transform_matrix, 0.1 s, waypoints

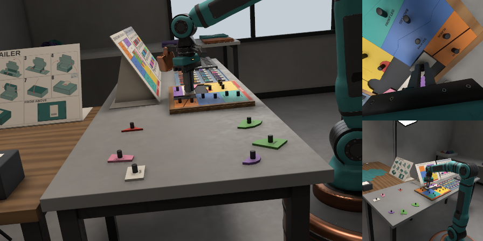R 626 -25 52, 0 0 -100, 44 90 0, 11. Camera 378 1248 331, 21 -93 -30, -98 -19 -9
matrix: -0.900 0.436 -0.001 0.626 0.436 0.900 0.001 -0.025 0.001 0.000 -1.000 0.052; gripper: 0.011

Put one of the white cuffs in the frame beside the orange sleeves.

matrix: -0.907 0.421 0.002 0.626 0.421 0.907 0.005 -0.025 0.001 0.005 -1.000 0.047; gripper: 0.008
